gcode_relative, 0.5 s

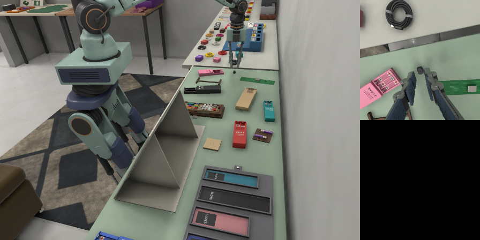R 585 365 59, 0 0 -100, 99 -11 0, 21. Base. Camera 472 -951 588, -13 82 -56, 99 11 -6

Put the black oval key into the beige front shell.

G91 G1 X-0.2 Y0.0 Z-9.4 A0.1 B0.2 C0.0 S21.1
